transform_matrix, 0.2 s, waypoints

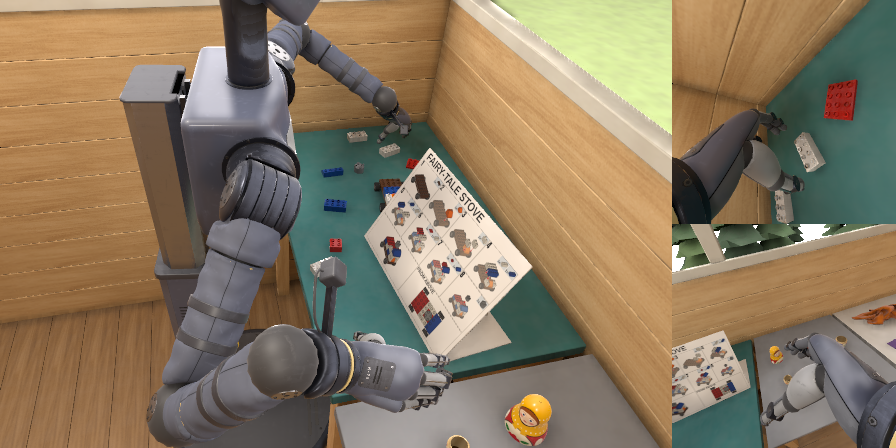R 259 -441 1143, 30 64 -71, 90 -43 0, 96, tips 15 -12 123, 21 106 124, 4 106 125, -13 107 122, -28 104 102. L 461 569 846, -18 33 -93, -89 -46 1, 80, tips 15 1 125, 24 -94 126, 7 -94 125, -10 -40 66, -22 -39 60. Base. Camera 107 -822 1723, 10 74 -67, 99 -9 5
right matrix: 0.305 0.905 0.298 0.259 0.640 -0.426 0.639 -0.441 0.705 -0.004 -0.709 1.143; gripper: 0.096; thumb: 0.015 -0.012 0.123; index: 0.021 0.106 0.124; middle: 0.004 0.106 0.125; ring: -0.013 0.107 0.122; little: -0.028 0.104 0.102
left matrix: 0.429 -0.885 -0.180 0.461 -0.822 -0.465 0.330 0.569 -0.375 0.007 -0.927 0.846; gripper: 0.080; thumb: 0.015 0.001 0.125; index: 0.024 -0.094 0.126; middle: 0.007 -0.094 0.125; ring: -0.010 -0.040 0.066; little: -0.022 -0.039 0.060
base: 0.000 0.000 0.000

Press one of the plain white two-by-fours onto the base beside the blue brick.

right matrix: 0.305 0.905 0.298 0.259 0.640 -0.426 0.639 -0.441 0.706 -0.004 -0.709 1.143
left matrix: 0.428 -0.886 -0.176 0.461 -0.823 -0.463 0.330 0.569 -0.374 0.004 -0.927 0.844; middle: 0.007 -0.095 0.125; little: -0.021 -0.039 0.060
